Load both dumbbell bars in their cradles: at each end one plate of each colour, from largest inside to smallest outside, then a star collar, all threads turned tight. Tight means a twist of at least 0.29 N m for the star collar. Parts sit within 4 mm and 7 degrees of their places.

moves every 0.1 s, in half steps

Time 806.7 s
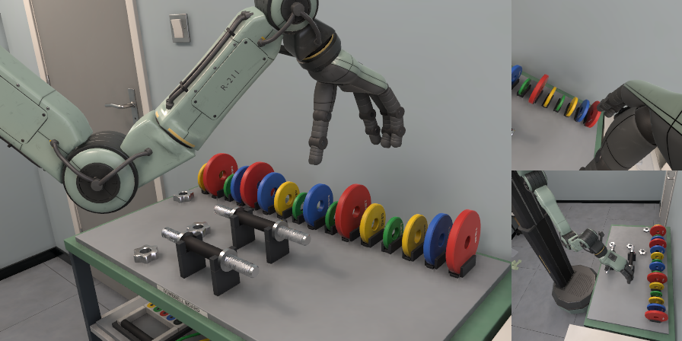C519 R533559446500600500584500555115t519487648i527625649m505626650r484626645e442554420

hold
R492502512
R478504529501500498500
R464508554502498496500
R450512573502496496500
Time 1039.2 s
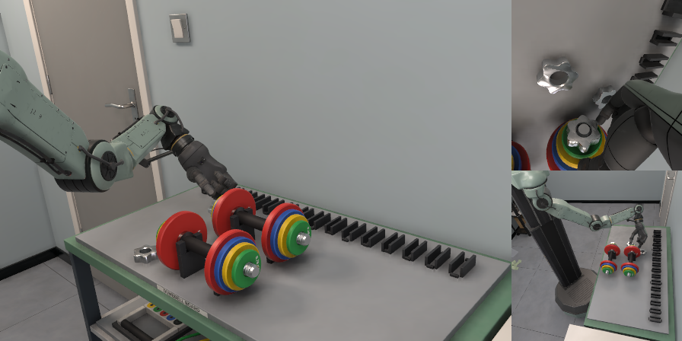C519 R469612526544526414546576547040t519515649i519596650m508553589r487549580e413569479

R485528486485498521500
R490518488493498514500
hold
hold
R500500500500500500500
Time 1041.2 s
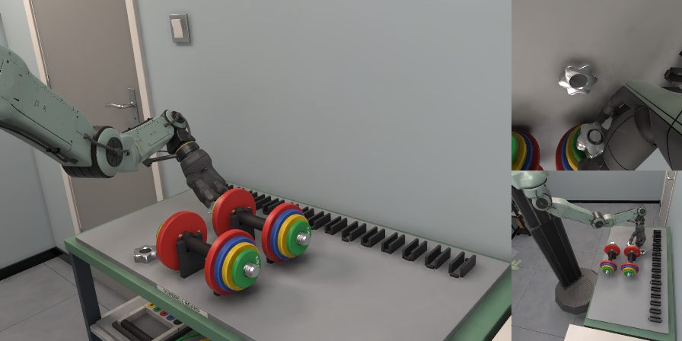C519 R467616524542522412533587537041t519515649i520597650m508553589r487549580e415564483

R500500500
R501496498503500499500
R504478504508502488500
R509460509516502477500
R502456505522502475500
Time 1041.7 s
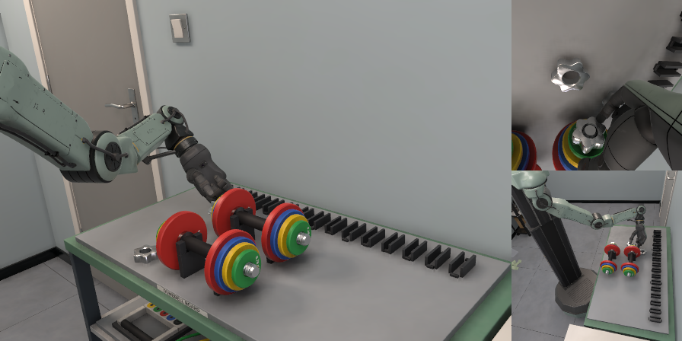C519 R468612526543525413540581543042t519515649i520599650m508553589r487549580e414567481

R494456495521502477500i500497500
R501472498508500488500i500496500
R512494511493500505500i500494500
R514516516484500514500
R508534511482500518500i500499500
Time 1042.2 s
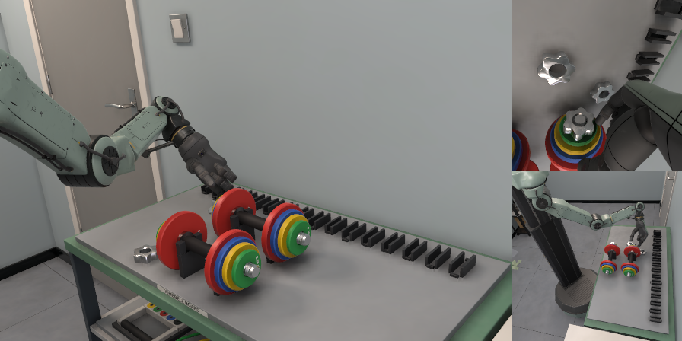C519 R470608527544526414544577545040t519515649i520595650m508553589r487549580e414567481

R495544493485498517500i500501500
R482542478491496518500
R481530479495498513500
hold
hold
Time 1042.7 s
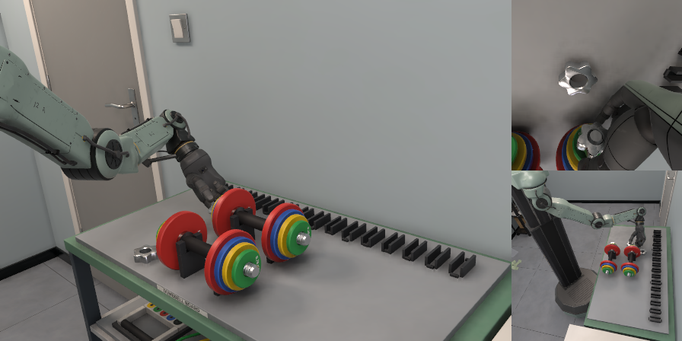C519 R467616524542523412533586538040t519515649i520596650m508553589r487549580e415565482

hold
hold
R501500498496500504500t501503500i500497500
R500500500492500507500t501505500i500495500
Ri500495500
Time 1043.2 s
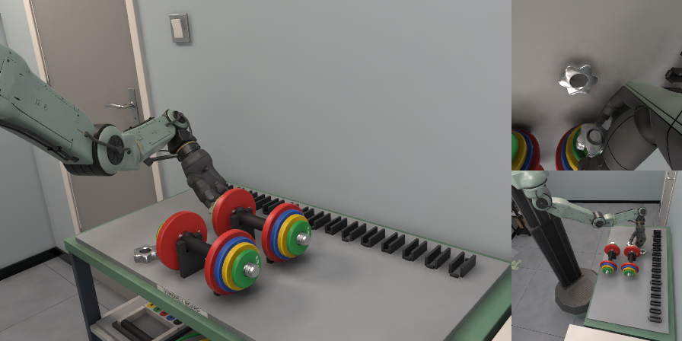C519 R467616524541521411531588536037t519517649i520594650m508553589r487549580e416563484

Rt500504500i500495500
Rt500504500i500495500
hold
R504500502506500496500t500504500i500501500
R506502505513500488500t500504500
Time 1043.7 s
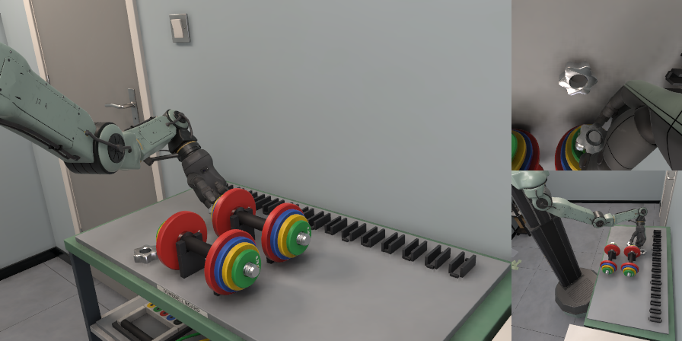C519 R468616525541522412532587537031t520522649i519590650m508553589r487549580e416563484

R506502505518500482500t501514498i502486498m500500499r500500499
R504504504522500478500t502530493i504470493m500499496r500500496
R505504503524498474500t504543486i506461486
R505504503524498474500t504545486i505464487m500500496r500500496
R504502502527500473500i506467488m500500496r500500497
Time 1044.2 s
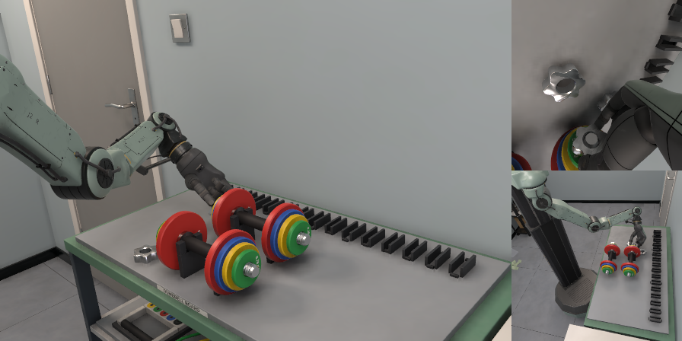C519 R468616526547531417548570553029t520519649i520583649m508552585r487549575e411573475

R504502502527498473500t504545487m500500496r500500497
R504504502526498475500m500500496r500500497
R502506501526498475500t504545486m500500496r500501497
R502506501527498473500
R502508501527498473500m500500497r500501497
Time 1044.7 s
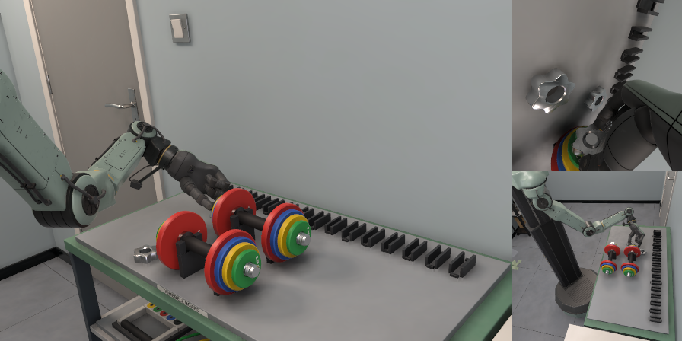C519 R468616526555538425563541567029t518519649i522583649m508552579r487550571e405582464

R502508501527496473500
R502508501529496474500t509545487m500501498r500501498
R504506502528496476500
R505506503525494477500t514544487m500502499r500502499
R505508503521494481500
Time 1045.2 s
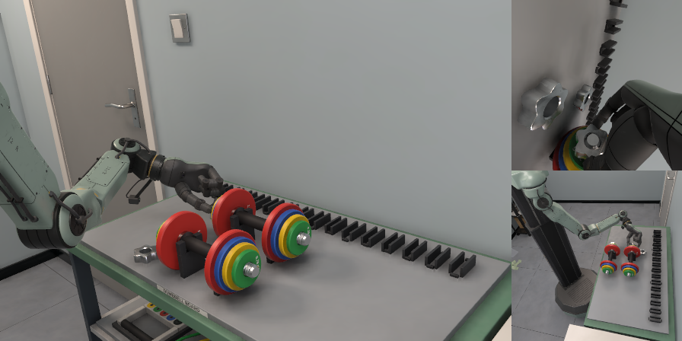C519 R468616525562541433569512572029t512520648i523584650m508553576r487551568e401588455

R507508504516494486500
Rt516545487
hold
R506510505t508544487i504466487
hold
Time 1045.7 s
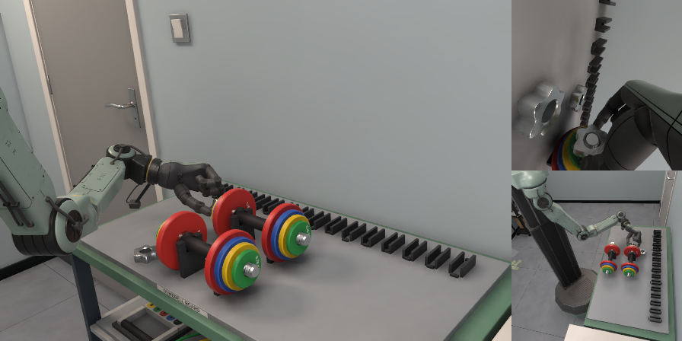C519 R468615525566541437569500573030t516519648i521583649m508554576r487552568e400589453

hold
R500504496t505530494i504477493
R493502487t502507499i501495499
R494502490t501499500i501499500
Rt500497500i500498500
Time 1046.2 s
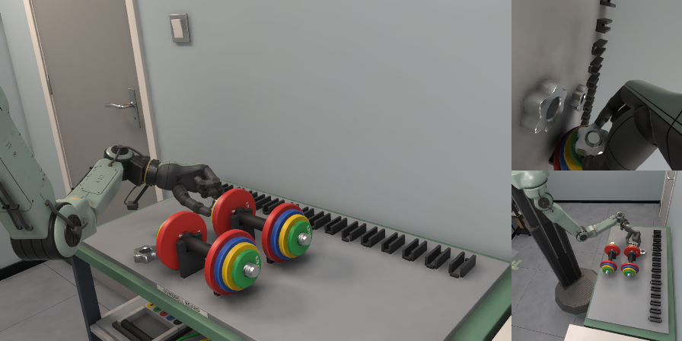C519 R467616524567541438568500574031t515521648i520588650m508554576r487552568e400590451

Ri501497500
Rt500497500i500498499
R500500496t501495500i501500499
Rt502495500i500505499m500499505r500498504
R499500497495500506500t503495500i500509500m500498509r500497507
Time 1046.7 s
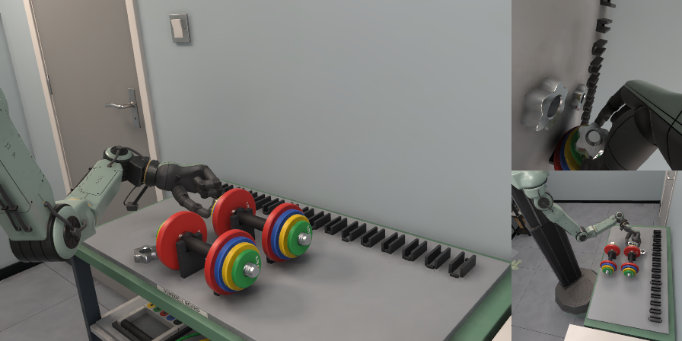C519 R467616524568541439567500574038t515515648i520590649m508554576r487552568e400590450

R500500500487500512500t503498501i499510501m500498509r500497508
R501500503482500518500t502500501i499505501m499500507r500499507
R503500504478500521500m499500505r500499505
R504500502482502518500i500498500
R502500501487502512500t501501500i500499500m500500502
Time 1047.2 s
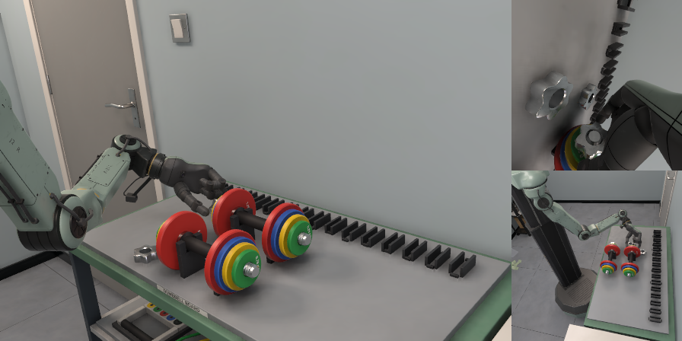C519 R467616524562540433566520573044t519513649i519599650m508552588r487548578e402587456

R500500500494500508500r500500501
hold
R500498500500500500500
hold
Rt500502500i500498500
Rt500505500i500495500
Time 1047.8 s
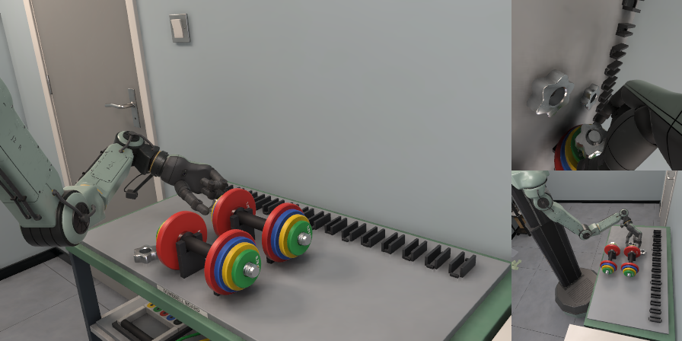C519 R467616524560540431565526571042t519514649i519598650m508553589r487548580e402587457

hold
Rt500505500i500495500
Rt500504500i500495500
Rt500504500i500495500
Rt500504500i500494500
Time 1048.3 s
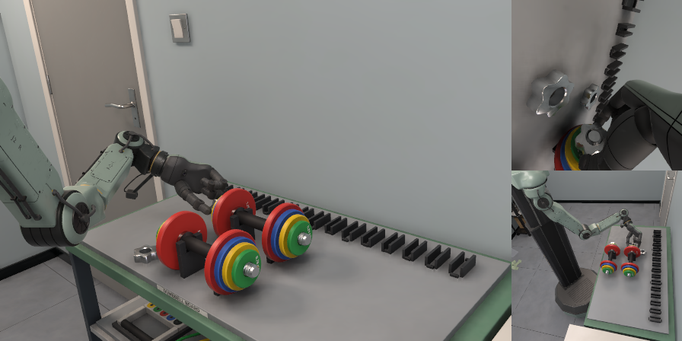C519 R467616524560540431565526571032t519521649i520591650m508552589r487548580e402587457

Rt500504500i500498500
Rt500499500
Rt501514497i502484497m500500499r500500498
Rt502530493i504469492m500500496r500500496
Rt504541487i507459485
Rm500500496r500500496
R498502499t504541487i504459485m500500496r500500497
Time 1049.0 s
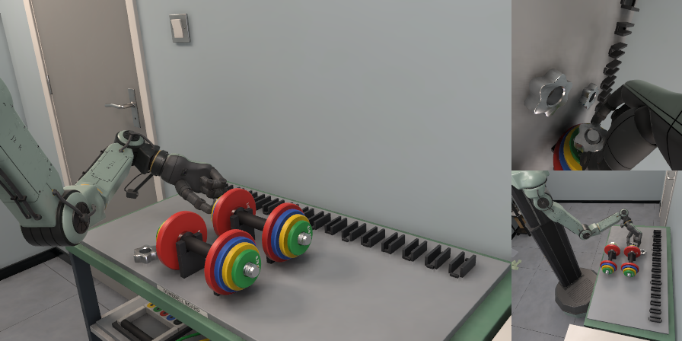C519 R467615524560540430566525571026t520525648i530587651m508553585r487548575e402586457

Ri496458484r500500497
Rt507540487m500500496r500501497
R499506502502496501500
R503504504506496496500t511540487m500500496r500501497
R506504505511498492500
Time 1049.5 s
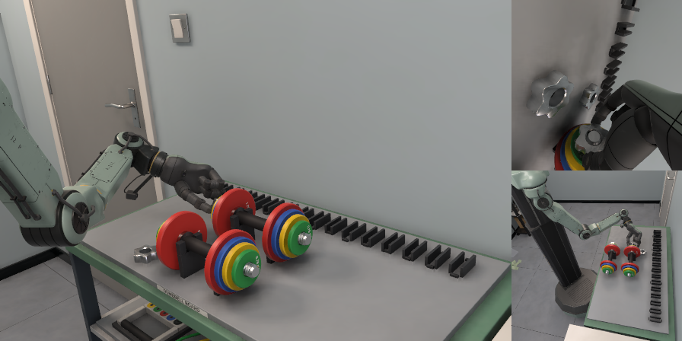C519 R467616524560540430566525571026t516525648i527587651m508553580r487549571e402587457

R508506506517498484500t512542486i500459484m500501497r500501497
R507506508522496478500
R507508508525496477500t514544486i500462485m500501498r500501498
R508508506528496476500
R506508505528496476500
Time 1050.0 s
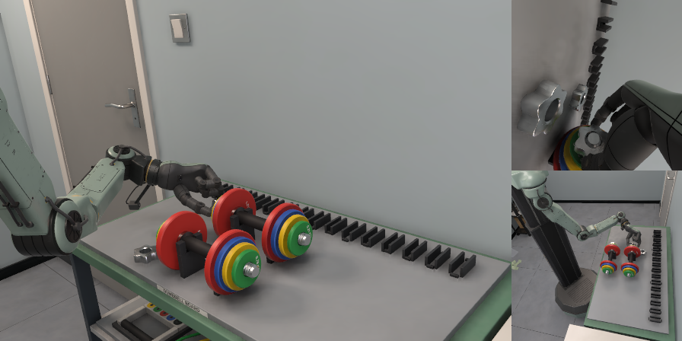C519 R468616525567540438569497572028t516521648i526583650m508554576r487551567e400589452

R504510504526496475500t507545486r500501500
R506510505526494475500
R506508505525494477500
R507506504519494480500t513544487
R509506504513492487500
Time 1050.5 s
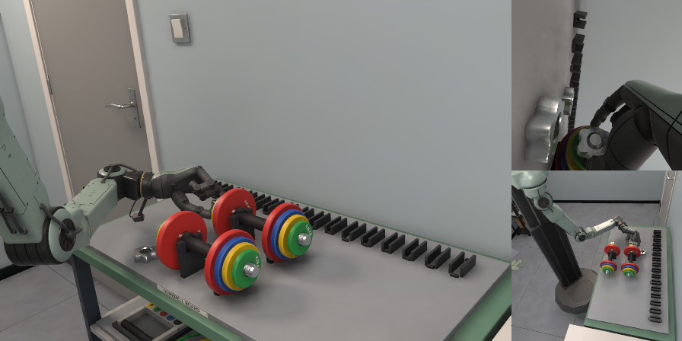C519 R467616525574538445567471569027t508522647i526583650m508554576r487552567e398591448

hold
Rt516544487
hold
hold
R501502498t509523496i499480494
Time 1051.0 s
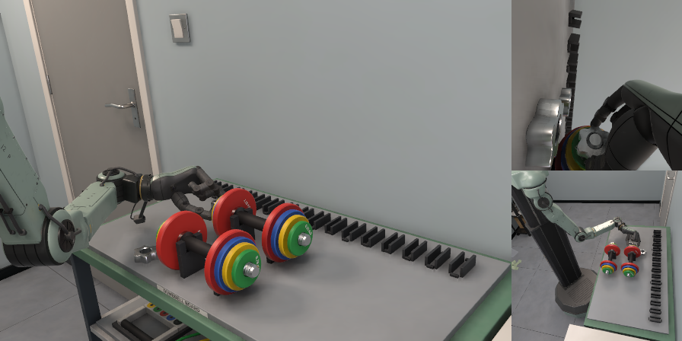C519 R467616525576538446565465568027t510522648i526583650m508554576r487552567e398591448

R494498490501494498500t499500500i500499500
Rt499499500i500499500
R498498495t498498500i500499500
Rt500498500
Rt500498500i500499499
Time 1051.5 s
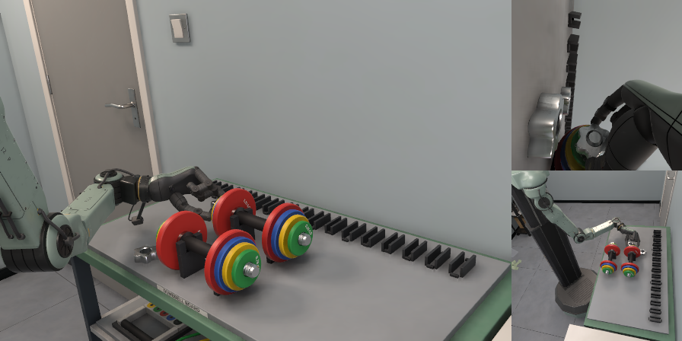C519 R467616524577537448563465569031t510521648i527588651m508554576r487552567e398592445

R499500497t500494500i500502499m500500501r500500501
Rt505493500i498506499m500499506r500498505
R498498499496500504500t508491501i494511499m500498509r500497508
R499498502490500511500t508497501i493510499m500498509r500497508
R503500504482500518500i496505500m500500507r500499506
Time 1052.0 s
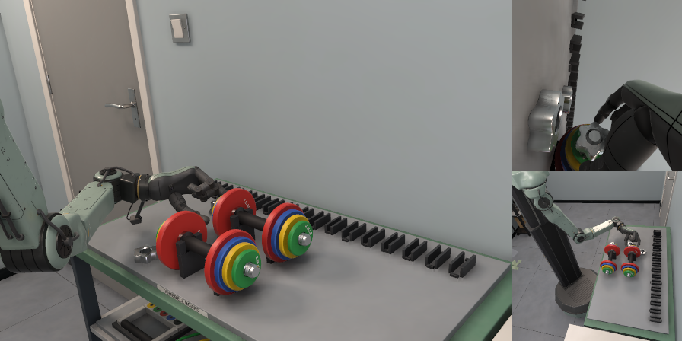C519 R466616524576538447564470570044t517512648i521598650m508552584r487548575e398592445

R504500502478500522500t502502500i498500500m500501505r500500504
R501498503477500524500r500500503
R501498503476500526500t501501500
R504500502474500525500
R504500502474500525500
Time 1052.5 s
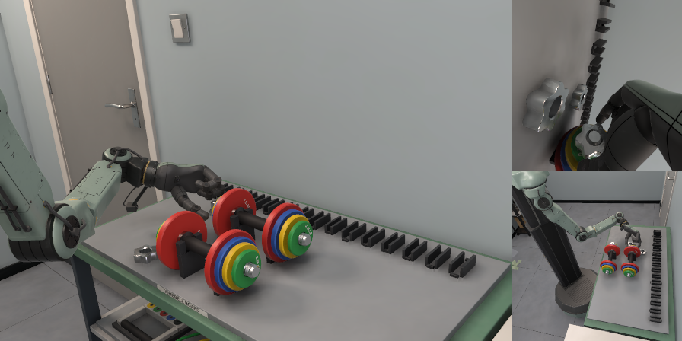C519 R467616524567540438567502574043t519514648i519598650m508553589r487548580e400590451

R501500503476500526500
R501500503476500526500
R504500502476500526500
R504500502476500526500
R503500504474500525500
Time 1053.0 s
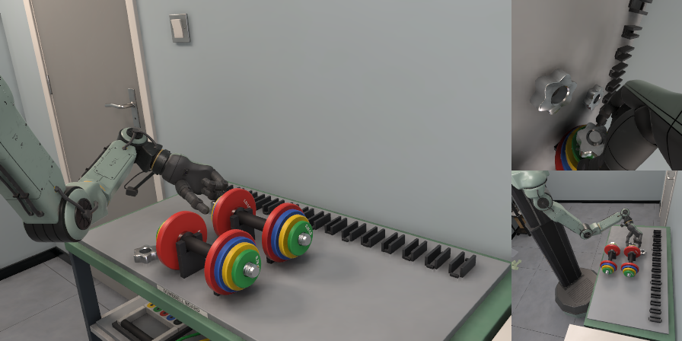C519 R467616524557539428563536569043t519514648i519598650m508553589r487548580e404585460

R501500503474502525500
R502500501476502526500
R502500501476500526500
R502502501476500526500
R503502504477500524500
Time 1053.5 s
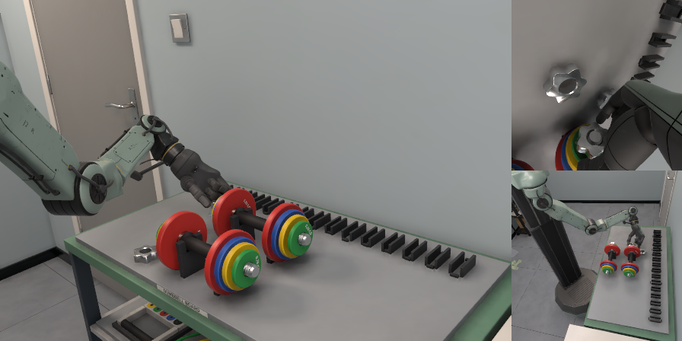C519 R467616524549533419552563558043t519514648i519598650m508553589r487548580e409577471

R504502502477500524500
R502502501479500523500
R500500500485500517500
R500498500490502511500
R500500500495502506500
